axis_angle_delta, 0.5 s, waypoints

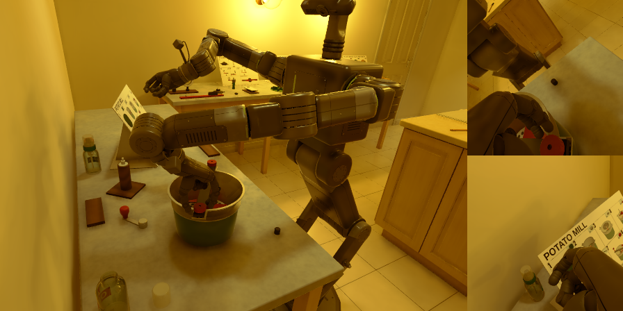R 526 -297 333, 74 20 -64, 25 -97 0, 27, tips 16 17 106, 16 76 107, 6 44 74, -10 40 66, -22 39 60. L 515 170 169, 0 0 -100, 100 2 0, 41, tips 15 -19 125, 23 -74 126, 6 -75 125, -10 -40 66, -21 -39 59. Base. Camera 722 721 584, -43 -80 -43, -89 45 5

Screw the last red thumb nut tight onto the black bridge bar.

right position: 0.0 0.1 0.0; gripper: 2.8; thumb: 0.0 0.0 0.0; index: 0.1 0.1 0.0; middle: 0.0 0.0 0.0; little: 0.0 0.0 0.0
left position: 0.1 0.2 0.0; rotation: 0.00 0.00 1.00 68.8; gripper: 4.1; thumb: -0.1 0.0 0.0; middle: 0.0 0.1 0.0; ring: 0.0 0.0 0.0; little: 0.0 0.0 0.0
base: 0.0 0.0 0.0
